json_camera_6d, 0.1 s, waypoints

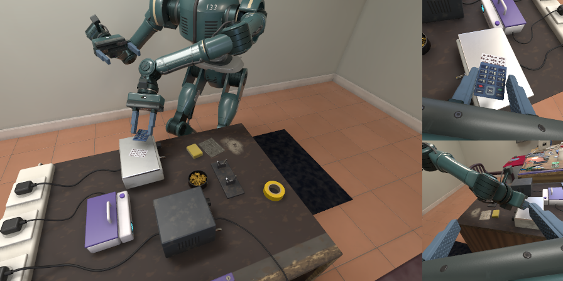R -325 -312 795, 69 60 -39, -71 46 -54, 110. L -227 -32 708, -11 99 -9, -99 -10 11, 45. Camera 574, 2 -74 -67
{"right": {"position": [-0.325, -0.312, 0.795], "rotation": [0.145, -0.649, -0.747, -0.705, 0.462, -0.538], "gripper": 0.110}, "left": {"position": [-0.227, -0.032, 0.708], "rotation": [-0.099, -0.100, -0.990, -0.989, -0.102, 0.109], "gripper": 0.045}}

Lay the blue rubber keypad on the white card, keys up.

{"right": {"position": [-0.324, -0.313, 0.795], "rotation": [0.145, -0.649, -0.747, -0.705, 0.462, -0.538], "gripper": 0.110}, "left": {"position": [-0.231, -0.006, 0.697], "rotation": [-0.090, -0.099, -0.991, -0.991, -0.092, 0.099], "gripper": 0.041}}
